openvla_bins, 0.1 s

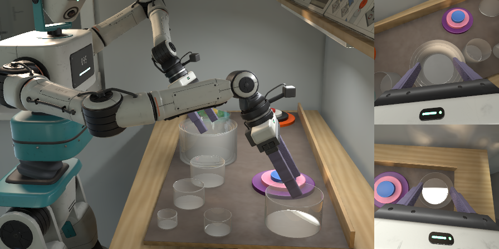R 246 131 1103, 49 85 20, -18 32 -93, 90. L 66 -5 1506, 53 84 9, -33 30 -90, 107. Base. Camera 603, -2 -95 -32

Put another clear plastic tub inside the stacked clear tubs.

129 135 130 128 128 128 179 129 115 133 130 124 128 214 128 128 128
